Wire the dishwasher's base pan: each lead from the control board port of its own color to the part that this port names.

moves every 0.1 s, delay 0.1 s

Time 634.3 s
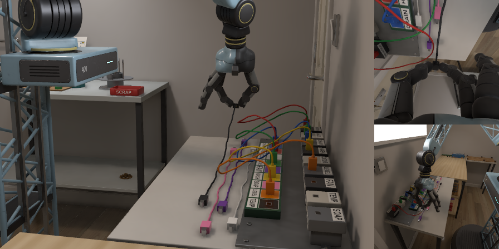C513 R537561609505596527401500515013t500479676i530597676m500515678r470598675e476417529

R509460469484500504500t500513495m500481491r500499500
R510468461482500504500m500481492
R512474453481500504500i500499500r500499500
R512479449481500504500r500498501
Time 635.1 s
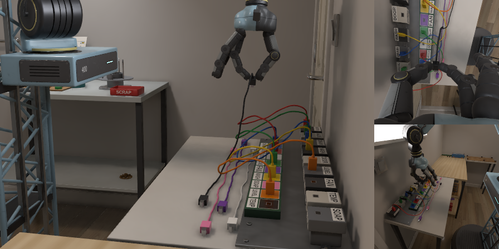C513 R545538573494598479401498516012t500479676i530594676m500514678r470595677e466401546

R500500443484500503500
R498502442485500503500
R498504442486500502500
R497505441486500502500
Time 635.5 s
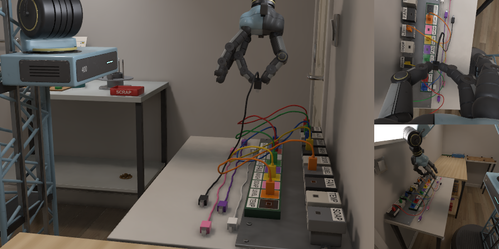C513 R545537549490591460401497516012t500479676i530594676m500514678r470594677e467401547

R497505442486500503500
R497505442486500503500
R497505442486500502500
R496506442486500502500e510512490
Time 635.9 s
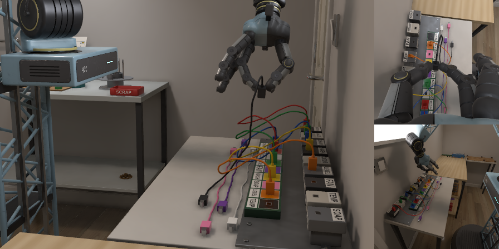C513 R543539525487582444402496517012t500479676i530594676m500514678r470594677e470403546

R497506442486500502500
R497510444486500503500
R498516449486500503500
R499526457487500502500
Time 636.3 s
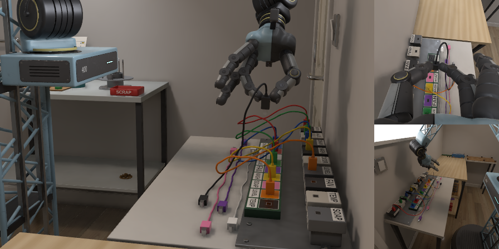C513 R542542501484570430402496518012t500479676i530594676m500514678r470594677e474408542

R500538465488499502500
R500547471489499502500
R501552476490499502500e537547487
R502551481491499501500e534548488
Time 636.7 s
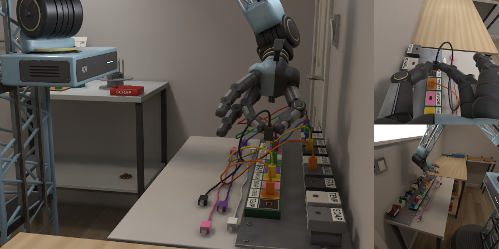C513 R542554488482559421402496519012t500479676i530594676m500514678r470594677e486421537

R500547485493500501500
R500538491495500501500
R500529496
R500520498499499500500
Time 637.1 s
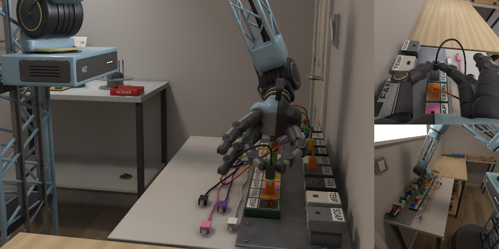C513 R543574482481550415402495520012t500479676i530594676m500514678r470594677e498438533

R499512500t500509497m500487495
R500506500t500506498i500499500m500491497
Ri500500501
R500501500i500501500
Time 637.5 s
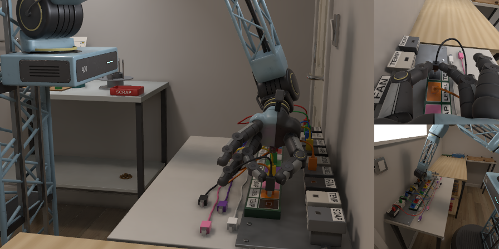C513 R543579481481549415402496519013t500479676i530594676m500515678r470594677e500443533

Rr500501499
hold
hold
hold
hold
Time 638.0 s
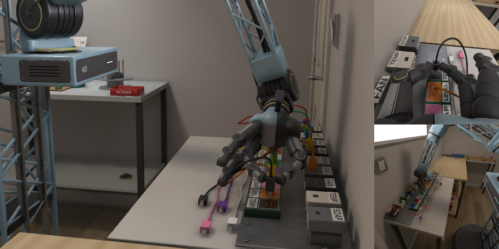C513 R543579481481550415402496519013t500479676i530595676m500515678r470595676e500443533

R500502501499499499500
R499505501499498499500
R499508501499498499500
R498508501499498499500
R499508500
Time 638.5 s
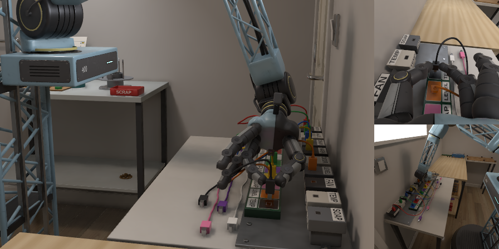C513 R543581482484549414402497517013t500479676i530595676m500515678r470595676e501444533

R499506498
R499504497
R499502498
hold
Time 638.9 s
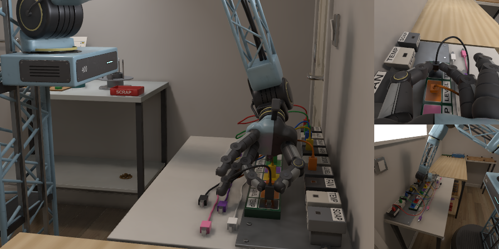C513 R542583481485548414401498516013t500479676i530595676m500515678r470595676e502446533

R500501500
hold
Rt500507498m500489496
Rt500508497m500487495
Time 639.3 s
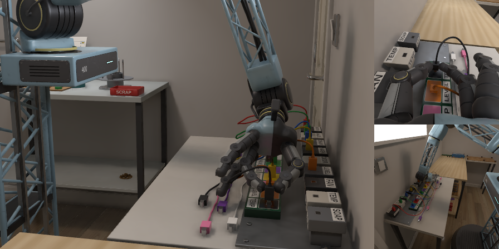C513 R542583481485548414401498516013t500479676i530595676m500515678r470595676e502446533

Rt500510497m500485494r500499500
Rt500512496m500482493
R500501499t500513495m500481491
R500502499
Ri500499500
R499503499m500481492
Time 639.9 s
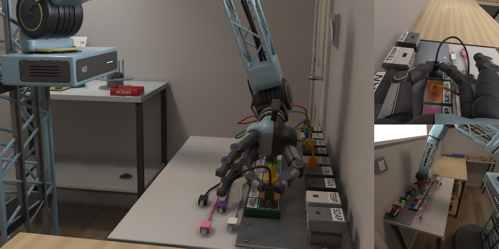C513 R542584481485548414401498516012t500479676i530595676m500514678r470594676e502447533

hold
hold
R500502499
hold
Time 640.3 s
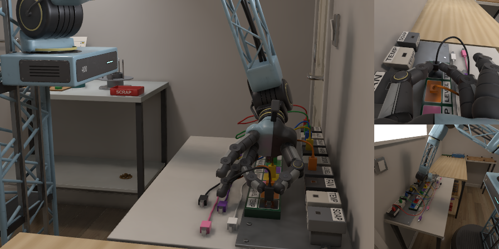C513 R542584481485548414401498516012t500479676i530594676m500514678r470594676e502447533

hold
R499502500t500515494i500501500m500477490r500501500
R499503501t500518493m500472487
R499505500t500519492m500472486
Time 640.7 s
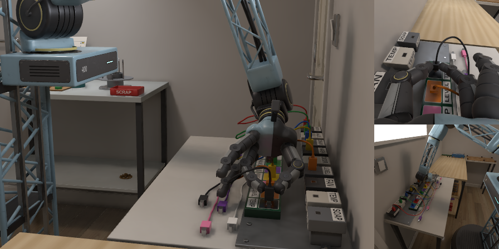C513 R542584481485548414401498516012t500479676i530594676m500514678r470595676e502447533

R499507499
R499507498m500472486r500499501
hold
R499505499
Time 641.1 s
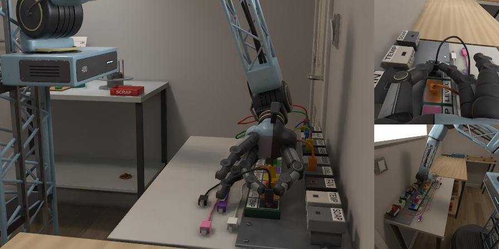C513 R542585481485548414401498516011t500480675i530595676m500514678r470595676e503448533

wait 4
R499504499
R500503499
R500501500
hold
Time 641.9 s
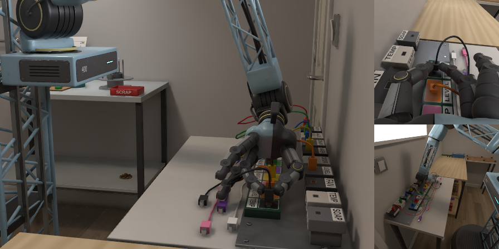C513 R542585481485548414401498516011t500480675i530595676m500514678r470595677e503448533

R500501500
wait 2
Rt500517493i500502499m500475488r500503498
Rt500509497i500514492m500487494r500514492
Rt500499500i500520488m500502499r500517491
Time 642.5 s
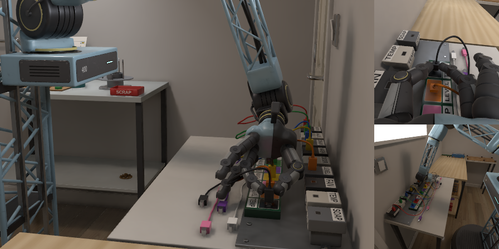C513 R542585481485548414401498516011t500480675i530596676m500514678r470596676e503448533

Rt500496500i500521487m500508500r500522486
R499501500t500496500i500519486m500508500r500518487
Rt500496501i500512491m500507501r500513489
Rm500503501
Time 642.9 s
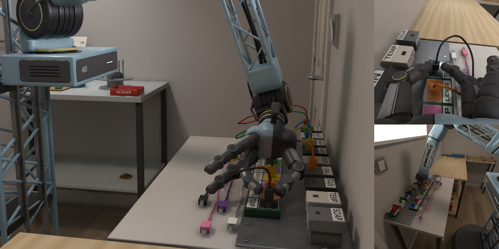C513 R542585481485548414401498516020t500477676i530618663m500520677r470617663e503448533

Rt500499500m500500501
R500499500502500499500m500499500r500502499
R500499499506500499500t500501500
R500498497510500498500
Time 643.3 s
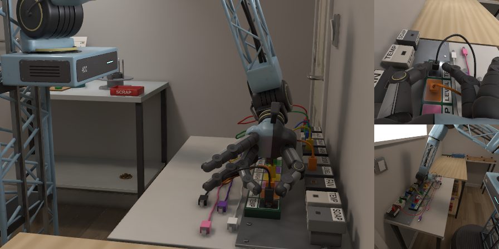C513 R542585481485549414401498516025t500475676i530625657m500523678r470625657e502447532

R500498496514501496500
R500497496517502495500
R499498496519502495500e466481473
R500498496519501496500
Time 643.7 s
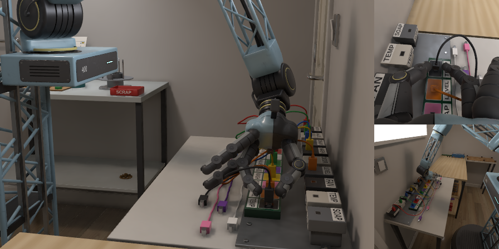C513 R542585480486564425401499517023t500476676i530625657m500522678r470625657e494440526

R500498496519501496500
R500498496517501496500
R500498497514501496500
R500499498509501497500
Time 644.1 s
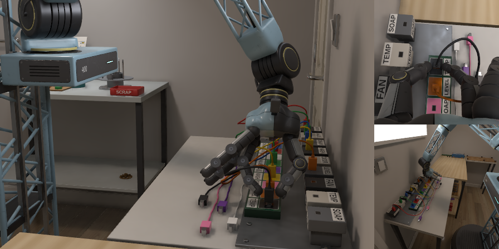C513 R542584479490583445402500519023t500476676i530625657m500522678r470625657e481435516

hold
hold
hold
hold
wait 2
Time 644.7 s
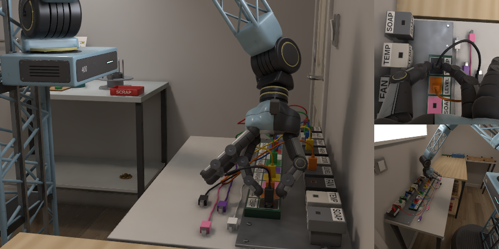C513 R542584479491586450402501520023t500476676i530625657m500522678r470625657e477434513

hold
hold
hold
R500501500
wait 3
Rt500502500m500498500
Rt500506500m500495500
Rm500495500
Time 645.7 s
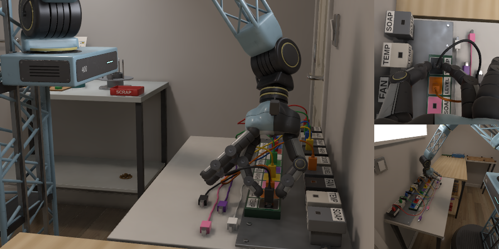C513 R542585479491586450402501520022t500477676i530625657m500522678r470625657e477434513

Rt500506500m500495500
Rt500501500m500499500
Rt500512495i500498502m500482492r500498502
Rt500523488i500495504m500465481r500494505
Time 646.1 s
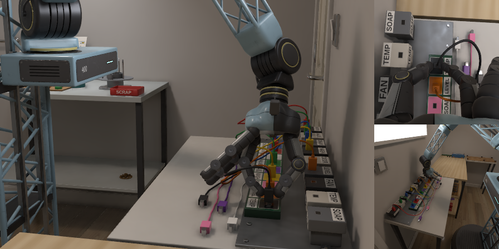C513 R542584479491586450402501520015t500480677i530625657m500519679r470625657e477434513

Rt500532482i500491507m500454470r500491508
Rt500530483i500492507m500455472r500492507
R500500500t500529484i500492506r500492506
R500502500t500529484i500492506r500492506
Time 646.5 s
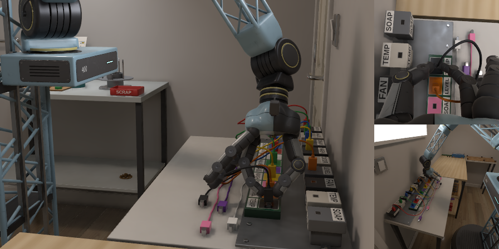C513 R542585479491586450402501520011t500483675i530616664m500517677r470617664e477434513

R500504500i500492505r500493505
R500506499i500492505
R500509499t500529485i500492505
R499511499i500492505
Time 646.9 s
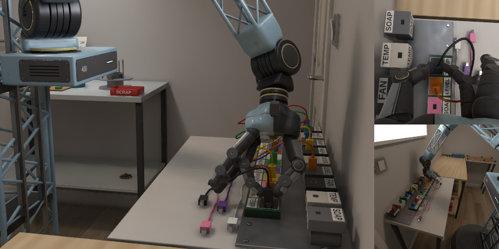C513 R542585479491586450402501520011t500484674i530607670m500518677r470607671e477435512

R499511499
R499511499
R499509499
hold
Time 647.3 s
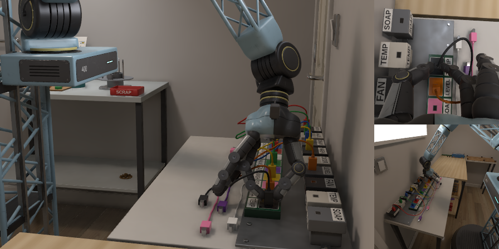C513 R542586479491586450402501520011t500484674i530600675m500517677r470606671e478436512

hold
R499506499
R499505500
R500502500
R500500500
R500500500
R500499500
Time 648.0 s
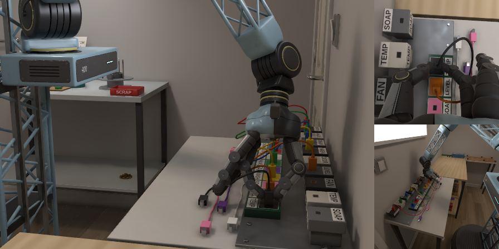C513 R542586479491586450402501520011t500483675i530600675m500517677r470606671e478435512

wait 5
Rt500526487i500503498m500458476r500504497
Rt500514494i500511493m500475489r500510493
Rt500498500i500519488m500497499r500517487
Rt500493501m500505501
R500500500t500492501i500514489m500505501r500509492
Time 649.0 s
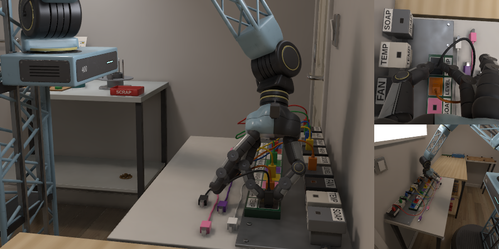C513 R542586479491586450402501520012t500482675i530609669m500518678r470613667e478435512

Rt500493501i500509492m500505500r500505495
Rt500497500m500502500
Ri500504497
Rt500501500m500499500
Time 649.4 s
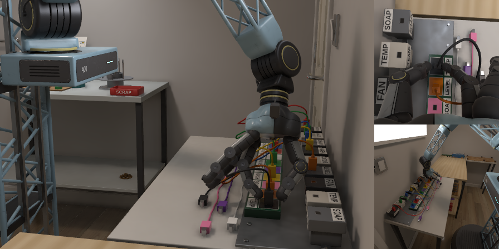C513 R542586479491586450402501520024t500475676i530622659m500523678r470622659e478435512

R500499500
R499498500
R499497500
hold
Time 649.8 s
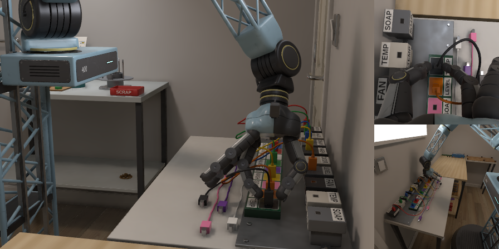C513 R542586479491586450402501520023t500476676i530625657m500522678r470624657e478435512

R500499501
hold
hold
hold
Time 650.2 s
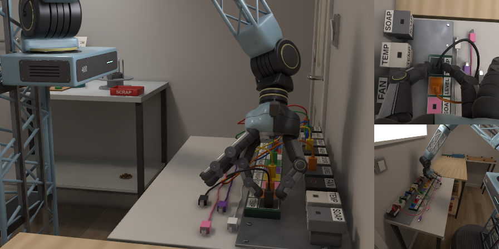C513 R542585479491586450402501520023t500476676i530625657m500522678r470624657e477434513

hold
Rt500503500m500497500
Rt500505500m500495500
hold
Rt500505500m500495500
Rt500501500m500499500
Rt500511496i500498502m500482493r500497503
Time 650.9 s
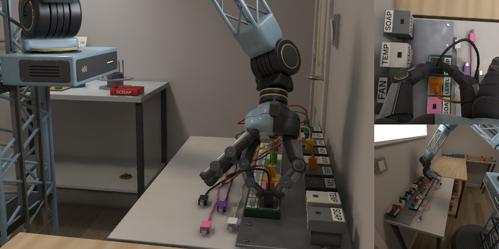C513 R542585479491586450402501520016t500480676i530625657m500519678r470624657e477434513

Rt500522489i500494505m500465481r500494505
Rt500531483i500491508m500454471r500493506
R500500500i500492507r500492506
R500501500t500530484i500492506m500455472r500492506
R500503499i500492506r500492506
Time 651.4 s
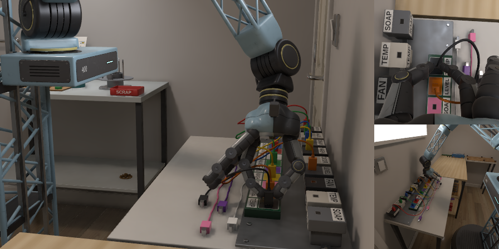C513 R542585479491586450402501520011t500482675i530619662m500516677r470619662e477435513

R500506499i500493505r500492505
R500509498r500492505
R500512498r500492505
R499513497r500492505
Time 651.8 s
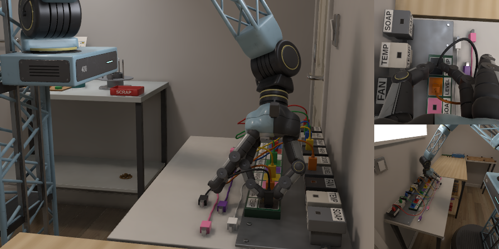C513 R542586479491586450402501520011t500483674i530608670m500517677r470609668e478435512

R499515497r500492505
Rr500493504
hold
hold
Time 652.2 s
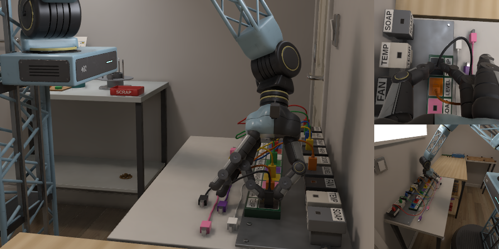C513 R542586479491586449402501520010t500483674i530606671m500517676r470599675e478436512

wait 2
R499512498
R499509499
R499505499
R500502500
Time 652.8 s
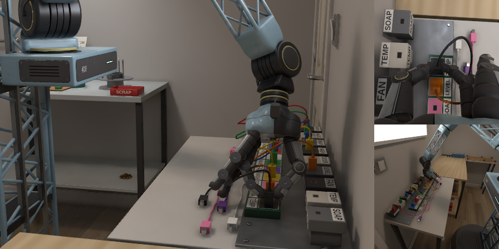C513 R542586479491586450402501520011t500483674i530606671m500517676r470597676e478435513

R500500500
R500500500
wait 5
R500500500t500526487i500504497m500459476r500502499
Rt500513494i500510493m500477489r500513493
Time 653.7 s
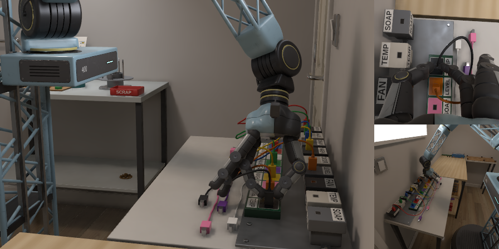C513 R542586479491586450402501520011t500483674i530606671m500517677r470597676e478435513

R500499500t500497500i500517487m500499499r500517490
Rt500491501m500508501r500523484
Rt500490501i500509492m500509501r500517487
Rt500491502i500505495m500508502r500510491
